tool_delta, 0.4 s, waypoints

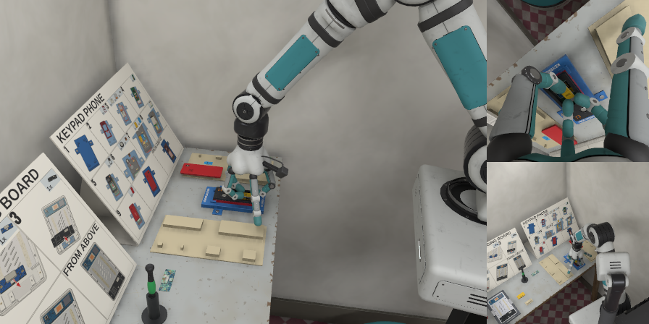R 39 646 833, 0 100 0, -100 0 9, 20, tips 0 -18 133, 105 -34 137, 11 15 133, -11 15 133, -107 -34 134. Camera 1439, 3 55 84, 100 -5 0

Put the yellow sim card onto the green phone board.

R500501504500499501485t500503498i503499497m499498498r502498499l500500500
